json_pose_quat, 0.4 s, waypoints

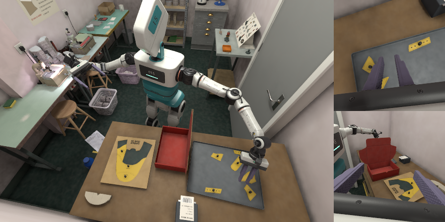R 392 -278 428, 14 96 -23, 98 -16 -10, 128. L 444 773 144, 51 6 -86, 13 -99 0, 28. Base. Camera 843 507 1078, -54 -31 -79, -48 88 -2
{"right": {"position": [0.392, -0.278, 0.428], "rotation": [0.430, -0.617, -0.484, -0.448], "gripper": 0.128}, "left": {"position": [0.444, 0.773, 0.144], "rotation": [0.016, -0.961, -0.064, -0.268], "gripper": 0.028}, "base": [0.000, 0.000, 0.000]}

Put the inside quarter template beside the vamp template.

{"left": {"position": [0.341, 0.834, 0.055], "rotation": [0.055, -0.943, -0.194, -0.266]}}
